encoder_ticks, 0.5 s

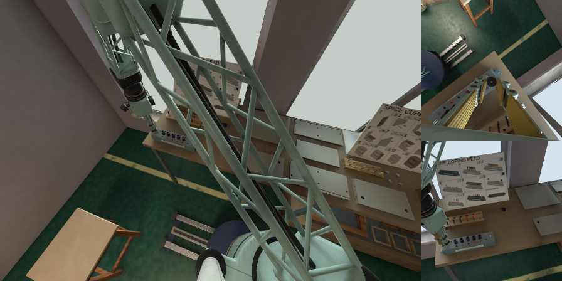R joints -60 50 95 0 36 -76, 444 724 87, 0 0 -100, 70 71 0, 28. Torso joints 225. Base. Camera 46 233 781, 51 18 -84, 33 -94 0
1363,2611,3127,2051,2454,1188,28,225,0,0,2048

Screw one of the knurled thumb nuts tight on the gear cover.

1363,2611,3127,2051,2453,1372,0,225,0,0,2048
